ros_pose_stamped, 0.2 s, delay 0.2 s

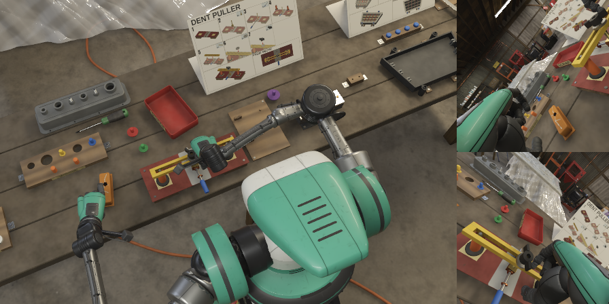R 403 108 159, -1 0 -100, 100 -5 -1, 20, tips 15 23 124, 15 73 126, 7 43 74, -9 40 66, -21 39 59. L 392 448 159, 40 5 -92, -85 39 -35, 30, tips 16 -16 107, 16 -78 108, 6 -44 74, -10 -41 66, -21 -39 60. Base. Camera -242 297 1519, 42 -18 -89, -41 -91 0
right_pose: {position: {x: 0.4027, y: 0.1079, z: 0.1589}, orientation: {x: -0.723, y: -0.691, z: 0.005, w: 0.002}}
right_gripper: {position: 0.0195}
right_thumb: {thumb_x: 0.0148, thumb_y: 0.0234, thumb_z: 0.1243}
right_index: {index_x: 0.0147, index_y: 0.0725, index_z: 0.1260}
right_middle: {middle_x: 0.0065, middle_y: 0.0434, middle_z: 0.0742}
right_ring: {ring_x: -0.0095, ring_y: 0.0400, ring_z: 0.0660}
right_little: {little_x: -0.0215, little_y: 0.0393, little_z: 0.0594}
left_pose: {position: {x: 0.3917, y: 0.4485, z: 0.1585}, orientation: {x: -0.543, y: 0.814, z: -0.092, w: 0.184}}
left_gripper: {position: 0.0303}
left_thumb: {thumb_x: 0.0157, thumb_y: -0.0156, thumb_z: 0.1071}
left_index: {index_x: 0.0163, index_y: -0.0782, index_z: 0.1076}
left_middle: {middle_x: 0.0062, middle_y: -0.0437, middle_z: 0.0740}
left_ring: {ring_x: -0.0100, ring_y: -0.0406, ring_z: 0.0658}
left_little: {little_x: -0.0212, little_y: -0.0387, little_z: 0.0599}
base: {forward: 0.0000, left: 0.0000, turn_left: 0.000}

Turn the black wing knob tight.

right_pose: {position: {x: 0.4355, y: 0.1153, z: 0.1706}, orientation: {x: -0.357, y: -0.934, z: 0.005, w: 0.006}}
right_gripper: {position: 0.0187}
right_thumb: {thumb_x: 0.0149, thumb_y: 0.0231, thumb_z: 0.1244}
right_index: {index_x: 0.0147, index_y: 0.0693, index_z: 0.1250}
right_middle: {middle_x: 0.0065, middle_y: 0.0435, middle_z: 0.0748}
right_ring: {ring_x: -0.0095, ring_y: 0.0401, ring_z: 0.0665}
right_little: {little_x: -0.0214, little_y: 0.0394, little_z: 0.0598}
left_pose: {position: {x: 0.3918, y: 0.4475, z: 0.1592}, orientation: {x: -0.543, y: 0.814, z: -0.091, w: 0.184}}
left_gripper: {position: 0.0307}
left_thumb: {thumb_x: 0.0154, thumb_y: -0.0153, thumb_z: 0.1071}
left_index: {index_x: 0.0164, index_y: -0.0781, index_z: 0.1076}
left_middle: {middle_x: 0.0062, middle_y: -0.0438, middle_z: 0.0738}
left_ring: {ring_x: -0.0101, ring_y: -0.0409, ring_z: 0.0655}
left_little: {little_x: -0.0210, little_y: -0.0386, little_z: 0.0600}
